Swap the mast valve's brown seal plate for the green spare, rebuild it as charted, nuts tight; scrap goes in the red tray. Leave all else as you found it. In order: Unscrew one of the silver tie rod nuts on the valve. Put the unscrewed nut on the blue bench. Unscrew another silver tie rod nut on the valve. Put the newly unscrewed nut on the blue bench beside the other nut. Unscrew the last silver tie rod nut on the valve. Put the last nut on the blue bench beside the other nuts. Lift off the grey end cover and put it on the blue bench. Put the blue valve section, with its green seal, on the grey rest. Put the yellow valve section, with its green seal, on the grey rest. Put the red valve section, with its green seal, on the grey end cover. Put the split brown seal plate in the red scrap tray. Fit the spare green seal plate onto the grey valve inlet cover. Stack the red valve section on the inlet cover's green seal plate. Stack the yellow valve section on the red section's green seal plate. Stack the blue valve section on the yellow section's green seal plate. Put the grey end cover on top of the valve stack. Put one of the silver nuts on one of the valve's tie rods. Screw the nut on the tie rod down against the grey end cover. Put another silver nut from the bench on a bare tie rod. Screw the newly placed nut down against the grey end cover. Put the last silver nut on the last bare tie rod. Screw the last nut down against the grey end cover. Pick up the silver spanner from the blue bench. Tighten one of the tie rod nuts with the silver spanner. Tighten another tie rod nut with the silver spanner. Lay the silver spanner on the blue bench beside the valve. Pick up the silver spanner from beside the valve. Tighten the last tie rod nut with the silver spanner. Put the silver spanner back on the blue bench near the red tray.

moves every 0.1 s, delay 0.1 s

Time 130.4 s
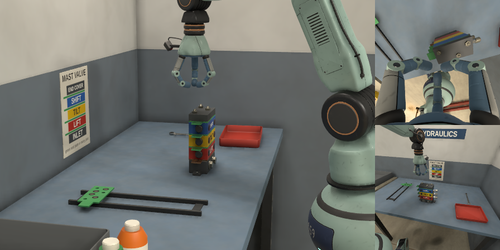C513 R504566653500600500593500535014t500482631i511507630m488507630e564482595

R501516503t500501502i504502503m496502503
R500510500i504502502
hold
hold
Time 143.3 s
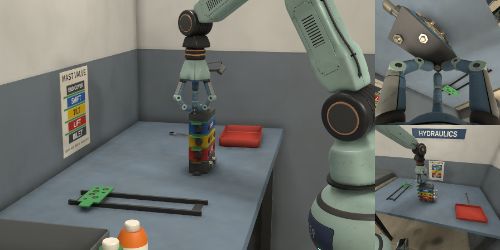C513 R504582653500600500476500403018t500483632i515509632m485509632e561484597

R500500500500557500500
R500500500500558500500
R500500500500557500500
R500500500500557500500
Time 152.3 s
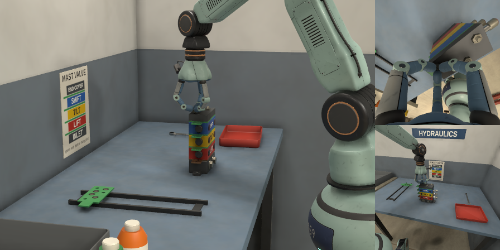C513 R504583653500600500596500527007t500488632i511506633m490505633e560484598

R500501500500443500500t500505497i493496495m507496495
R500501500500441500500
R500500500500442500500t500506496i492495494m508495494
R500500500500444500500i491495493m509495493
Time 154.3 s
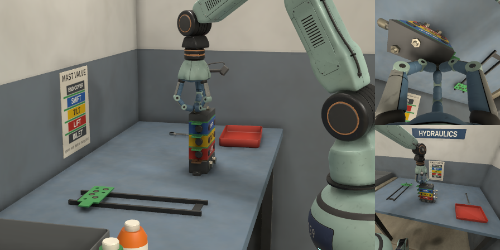C513 R504582653500600500493500400007t500488632i511506632m490506633e560484597

R501500500500448500500t500510492i486492488m514491488
R501500500500466500500t500504498i495497497m505497497
Rt500499500i501500500m499500500
Rt500497500i503502500m497502500
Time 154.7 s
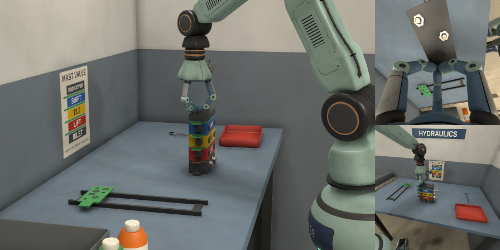C513 R504582653500600500552500415007t500488632i511506633m490505633e561484597

Rt500494500i505503500m495503500
R500500500t500495500i504502500
Rm497502500
hold
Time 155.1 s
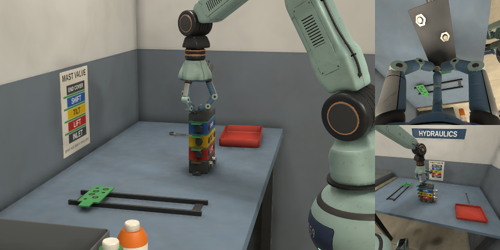C513 R505582653500600500552500415017t500483632i515508632m486508633e561484597

hold
hold
R500499500500504500500
R500498500500524500500
R500498500500545500500
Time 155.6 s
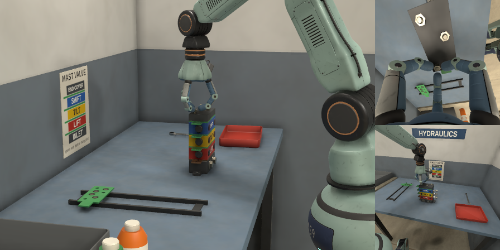C513 R504582653500600500546500411019t500482632i515508632m485509633e561484597

R500499500500555500500
R500500500500557500500
R500500500500557500500
R500500500500558500500
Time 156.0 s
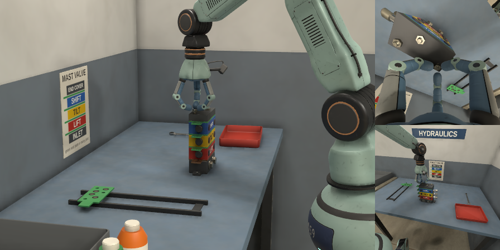C513 R505582653500600500465500406019t500482632i515508632m485509633e561484597

R500500500500557500500
R500500500500556500500
R500500500500557500500
R500500500500558500500
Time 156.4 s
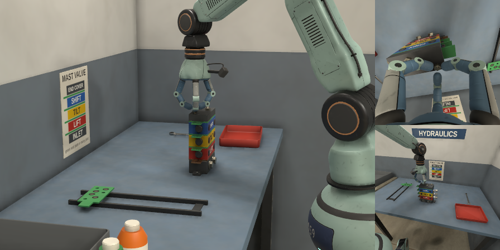C513 R505582653500600500406500466019t500482632i515508632m485509633e561484597

R500500500500557501500
R500500500500557501500
R500500500500558500500
R500500500500557500500
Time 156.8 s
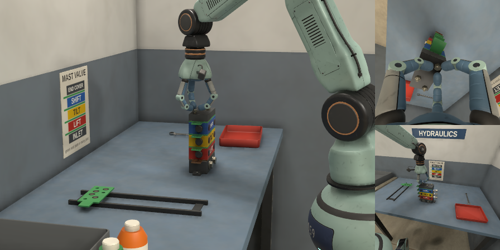C513 R505582653500600500414500551019t500482632i515508632m485509633e561484597

R500500500500557500500
R500500500500558500500
R500500500500558500500
R500500500500557500500
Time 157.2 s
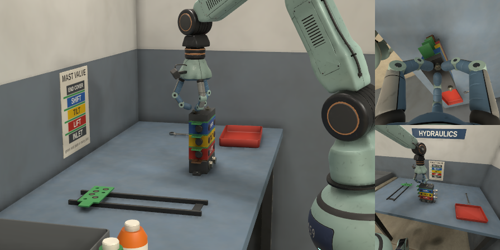C513 R505582653500600500484500599019t500482632i515508632m485509633e561484597

R500500500500556500500
R500501500500556500500
R500501500500557500500
R500502500500557500500t500505500i496498500m504497500
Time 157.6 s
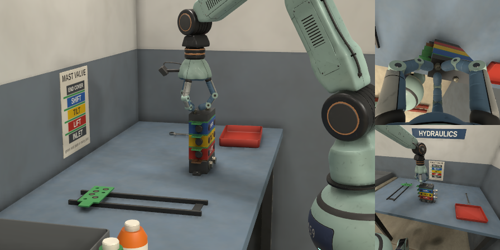C513 R505582653500600500565500576019t500482632i515508632m485509633e560484598

R500502500501556500500
R500501500501552500500t500505500i496498500m505497500
R500500500500532500500t500504500i496498500m505498500
R500500500500511500500t500504500i496498500m505498500
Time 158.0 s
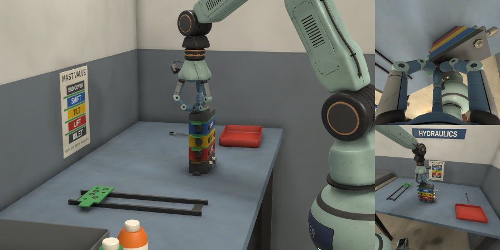C513 R504582653500600500600500507009t500488632i511506632m489506633e560484598

Rt500499500i499500500m501500499
Rt500503497i495497496m505497495
R500502500500495500500
R500501500500475500500t500505497i494497496m506496496
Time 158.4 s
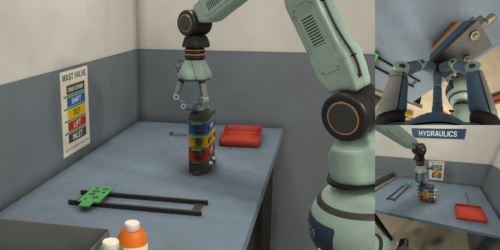C513 R504582653500600500600500503007t500488632i510506633m490506633e560484597

R500501500500454500500m507496496
R500501500500445500500i493496495
R500501500499443500500t500506497i492495495m508495495
R500501500499441500500
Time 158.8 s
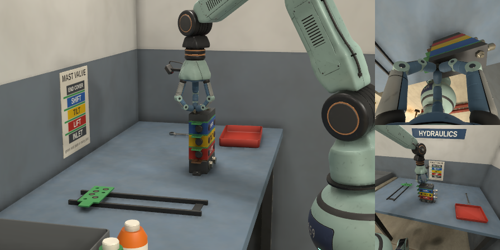C513 R505582653500600500576500565007t500488632i510506633m490506633e560484597

R500501500500442500500t500507496i490495493m509494494
R500501500500443500500i490494492m510494493
R500501499500442500500t500508495i489494492m511493492
R500501499500443500500i488493491
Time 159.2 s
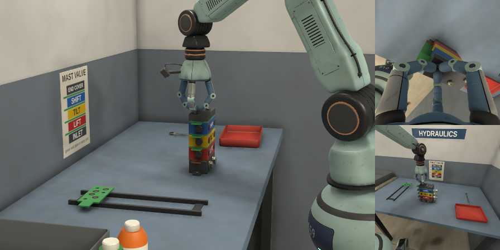C513 R505582653500600500498500600007t500488633i510506633m490506633e561484597

R500501499500443500500t500509494m512492491
R500501499500443500500i487492490m513492490
R500501499500442500500
R500501499500443499500t500510493i486491488m514491489
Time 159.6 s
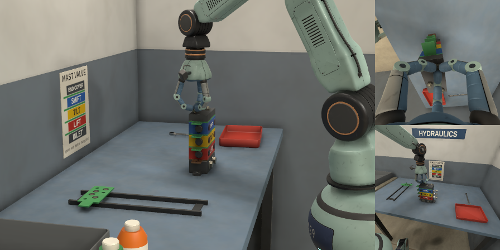C513 R504582653499600500423500564007t500489633i510506633m490506633e561484597

R500501499500442499500
R500501499500443500500t500511492i484491487m515490488
R500501499500443500500t500512492i484490486m516490487
R500501499500442500500
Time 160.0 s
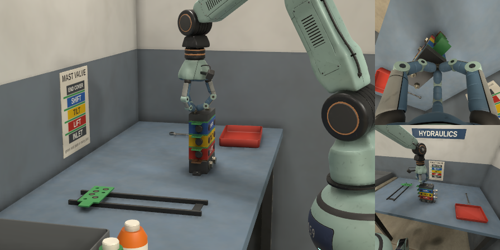C513 R504582653499600500402500482007t500489633i510506633m490506633e561484597

R500501499500442499500t500513491i483490485m517489486
R500501499500442499500t500513490i482489484m517489485
R500501499500442500500t500514490i481489483m518488484
R501501499500442500500
